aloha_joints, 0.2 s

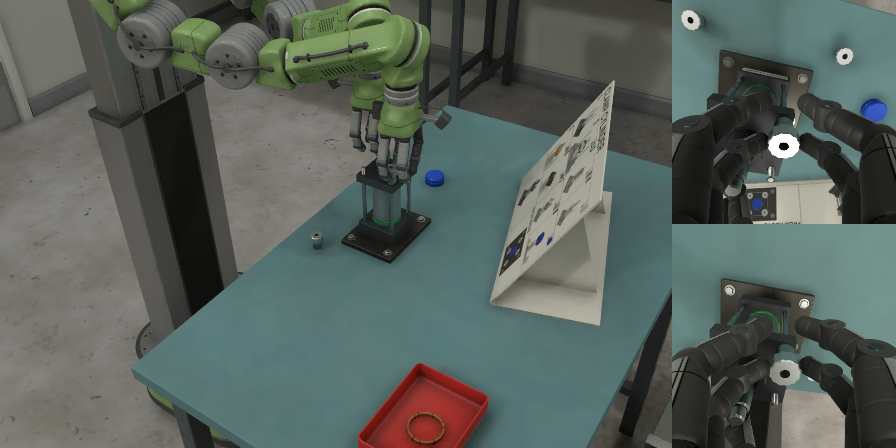R joints -18 34 35 38 129 136 -135, 622 -25 189, -1 0 -100, 20 -98 0, 16, tips 19 -15 147, 18 16 147, -18 20 147, -18 -20 147. L joints -21 3 61 50 116 152 59, 524 32 190, 0 1 -100, -19 98 1, 18, tips 18 17 147, 18 -17 147, -18 -19 147, -18 20 148. Torso joints 832. Base. Camera 1224 -984 935, -49 62 -61, 81 59 -5
[-0.365, 0.058, 1.063, 0.876, 2.028, 2.647, 1.023, 0.14, 0.018, 0.017, 0.147, 0.018, -0.017, 0.147, -0.018, -0.019, 0.147, -0.018, 0.020, 0.148, -0.309, 0.593, 0.604, 0.660, 2.259, 2.365, -2.349, 0.12, 0.019, -0.015, 0.147, 0.018, 0.016, 0.147, -0.018, 0.020, 0.147, -0.018, -0.020, 0.147, 0.832, 0.000, 0.000, 0.000]

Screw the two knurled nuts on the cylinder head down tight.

[-0.360, 0.045, 1.083, 0.865, 2.045, 2.634, 0.943, 0.10, 0.018, 0.013, 0.145, 0.018, -0.013, 0.145, -0.018, -0.015, 0.145, -0.018, 0.014, 0.145, -0.307, 0.581, 0.602, 0.687, 2.250, 2.375, -2.265, 0.10, 0.019, -0.014, 0.146, 0.018, 0.013, 0.145, -0.018, 0.015, 0.145, -0.018, -0.015, 0.145, 0.832, 0.000, 0.000, 0.000]
